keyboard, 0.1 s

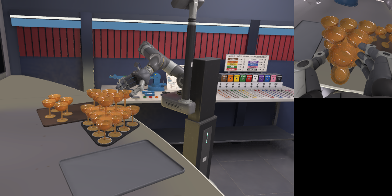R -105 357 1313, -64 57 -51, -62 0 78, 91, tips 0 -57 176, 30 54 178, 0 57 178, -30 55 178. Base. Camera 575, 1 29 96, 100 -3 0

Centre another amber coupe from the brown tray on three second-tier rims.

> d5 r6 w7 z5
